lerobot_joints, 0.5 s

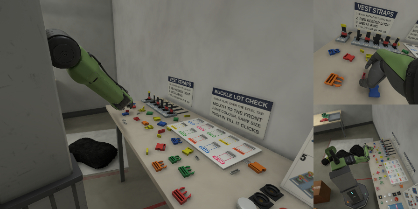R joints 16 44 72 -81 109, 483 -617 39, 35 -15 -93, -37 -93 2, 24, tips 15 20 124, 15 74 125, 6 44 74, -10 40 66. Torso joints 705. Base. Camera -506 -76 439, 72 -61 -32, -64 -77 1
{"j1.pos": 16.4, "j2.pos": 43.6, "j3.pos": 71.7, "j4.pos": -80.6, "j5.pos": 109.2, "grip.pos": 25, "thumb_x.pos": 15.2, "thumb_y.pos": 19.6, "thumb_z.pos": 124.0, "index_x.pos": 15.1, "index_y.pos": 73.7, "index_z.pos": 125.2, "middle_x.pos": 6.1, "middle_y.pos": 43.7, "middle_z.pos": 74.4, "ring_x.pos": -9.9, "ring_y.pos": 40.3, "ring_z.pos": 66.0, "t1.pos": 704.9, "forward.pos": 0.0, "left.pos": 0.0, "turn_left.pos": 0.0}

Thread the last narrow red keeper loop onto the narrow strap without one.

{"j1.pos": 16.1, "j2.pos": 42.6, "j3.pos": 68.6, "j4.pos": -76.6, "j5.pos": 109.0, "grip.pos": 25, "thumb_x.pos": 15.4, "thumb_y.pos": 19.6, "thumb_z.pos": 124.0, "index_x.pos": 14.7, "index_y.pos": 73.0, "index_z.pos": 125.1, "middle_x.pos": 6.1, "middle_y.pos": 43.7, "middle_z.pos": 74.5, "ring_x.pos": -9.9, "ring_y.pos": 40.1, "ring_z.pos": 66.7, "t1.pos": 704.9, "forward.pos": -0.1, "left.pos": 0.0, "turn_left.pos": 0.0}
